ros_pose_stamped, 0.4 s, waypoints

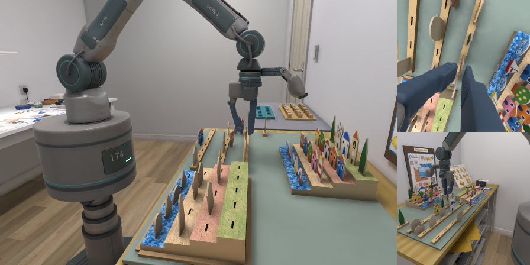R 616 101 117, 0 0 -100, 96 28 0, 14. Base. Camera 822 -616 335, -45 85 -29, 89 46 -3
pose: {position: {x: 0.6156, y: 0.1006, z: 0.1166}, orientation: {x: -0.602, y: -0.799, z: 0.001, w: 0.001}}
gripper: {position: 0.0140}
base: {forward: 0.0000, left: 0.0000, turn_left: 0.000}

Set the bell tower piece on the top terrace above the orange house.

pose: {position: {x: 0.6113, y: 0.0997, z: 0.0777}, orientation: {x: -0.601, y: -0.799, z: -0.001, w: 0.003}}
base: {forward: -0.0001, left: 0.0000, turn_left: 0.000}
